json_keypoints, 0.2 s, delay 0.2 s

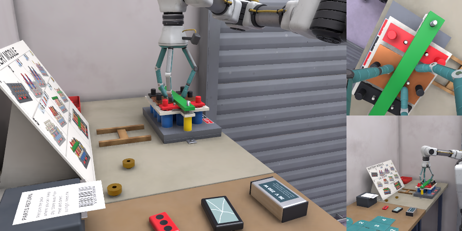R 424 -422 97, 0 -1 -100, 100 -3 0, 48, tips 0 -30 199, 27 15 199, -26 15 199. Base. Camera 709 389 320, -31 -90 -31, -94 33 -1
{"arm": {"points": [424.0, -421.2, 217.4, 390.0, -420.8, 97.4, 458.1, -422.8, 97.5], "thumb": [0.0, -30.2, 199.1], "index": [26.7, 15.5, 199.0], "middle": [-26.1, 15.4, 199.3]}, "base": [0.0, 0.0, 0.000]}

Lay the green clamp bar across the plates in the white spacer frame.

{"arm": {"points": [424.4, -420.6, 224.4, 386.7, -420.1, 104.4, 462.3, -422.4, 104.5], "thumb": [0.0, -32.6, 199.1], "index": [31.2, 17.4, 200.0], "middle": [-29.1, 16.0, 199.2]}, "base": [0.0, -0.1, 0.000]}
